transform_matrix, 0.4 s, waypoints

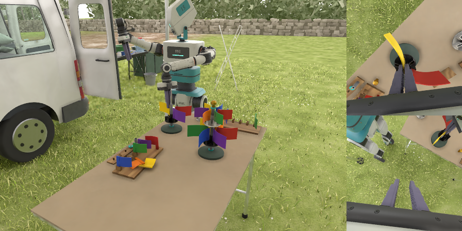R 479 -246 1217, -6 19 -98, 95 32 0, 31. L 611 173 940, 11 15 -98, -81 58 0, 5. Base. Camera 2004 965 1527, -81 -44 -38, -48 88 -1
right matrix: -0.309 0.949 -0.060 0.479 0.930 0.315 0.190 -0.246 0.200 0.003 -0.980 1.217; gripper: 0.031
left matrix: -0.571 -0.813 0.113 0.611 -0.799 0.582 0.150 0.173 -0.188 -0.005 -0.982 0.940; gripper: 0.005
base: 0.000 0.000 0.000

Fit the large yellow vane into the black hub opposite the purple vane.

right matrix: -0.309 0.949 -0.060 0.479 0.930 0.315 0.190 -0.246 0.199 0.003 -0.980 1.217
left matrix: -0.778 -0.612 0.144 0.604 -0.603 0.791 0.106 0.181 -0.179 -0.004 -0.984 0.940; gripper: 0.000
